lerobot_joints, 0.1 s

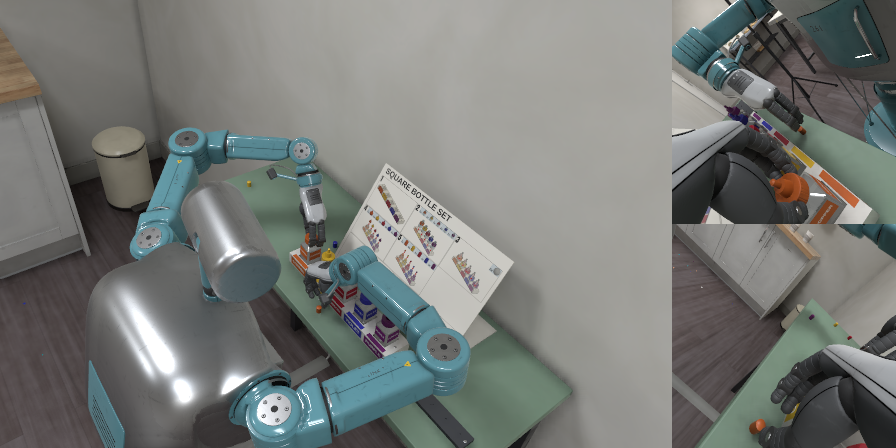R joints 111 21 -93 111 96 -50 0, 406 63 53, 0 0 -100, 0 100 0, 25, tips 15 27 124, 24 67 125, 6 66 125. L joints 121 55 -100 98 133 -75 -64, 480 208 103, 1 0 -100, 23 97 1, 24, tips 15 -28 124, 24 -68 125, 6 -68 124. Torso joints 197. Base. Camera -148 -657 1092, 47 58 -66, 81 -59 6
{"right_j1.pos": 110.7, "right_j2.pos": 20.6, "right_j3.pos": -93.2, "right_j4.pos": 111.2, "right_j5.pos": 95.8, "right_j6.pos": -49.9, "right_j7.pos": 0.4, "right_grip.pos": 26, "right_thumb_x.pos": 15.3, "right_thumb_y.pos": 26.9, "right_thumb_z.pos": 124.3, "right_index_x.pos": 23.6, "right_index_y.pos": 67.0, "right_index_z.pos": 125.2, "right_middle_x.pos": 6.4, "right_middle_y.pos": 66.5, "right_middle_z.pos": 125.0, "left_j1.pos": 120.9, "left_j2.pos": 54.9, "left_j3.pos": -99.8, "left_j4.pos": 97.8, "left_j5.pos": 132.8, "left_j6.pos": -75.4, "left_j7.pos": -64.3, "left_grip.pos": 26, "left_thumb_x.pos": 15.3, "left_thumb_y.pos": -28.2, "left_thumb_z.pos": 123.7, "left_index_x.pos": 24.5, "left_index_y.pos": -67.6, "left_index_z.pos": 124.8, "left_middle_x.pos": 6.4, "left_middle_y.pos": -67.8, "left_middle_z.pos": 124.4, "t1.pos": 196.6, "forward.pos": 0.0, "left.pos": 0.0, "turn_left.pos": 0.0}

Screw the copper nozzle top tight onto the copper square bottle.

{"right_j1.pos": 110.1, "right_j2.pos": 20.6, "right_j3.pos": -93.5, "right_j4.pos": 110.8, "right_j5.pos": 95.7, "right_j6.pos": -49.6, "right_j7.pos": -0.1, "right_grip.pos": 26, "right_thumb_x.pos": 15.3, "right_thumb_y.pos": 26.5, "right_thumb_z.pos": 124.6, "right_index_x.pos": 23.6, "right_index_y.pos": 67.2, "right_index_z.pos": 125.3, "right_middle_x.pos": 6.4, "right_middle_y.pos": 66.6, "right_middle_z.pos": 125.1, "left_j1.pos": 116.8, "left_j2.pos": 45.0, "left_j3.pos": -97.1, "left_j4.pos": 85.9, "left_j5.pos": 136.1, "left_j6.pos": -92.5, "left_j7.pos": -87.8, "left_grip.pos": 10, "left_thumb_x.pos": 17.0, "left_thumb_y.pos": -56.4, "left_thumb_z.pos": 113.6, "left_index_x.pos": 22.0, "left_index_y.pos": -52.8, "left_index_z.pos": 120.2, "left_middle_x.pos": 5.9, "left_middle_y.pos": -54.0, "left_middle_z.pos": 118.8, "t1.pos": 199.7, "forward.pos": 0.0, "left.pos": 0.0, "turn_left.pos": 0.0}
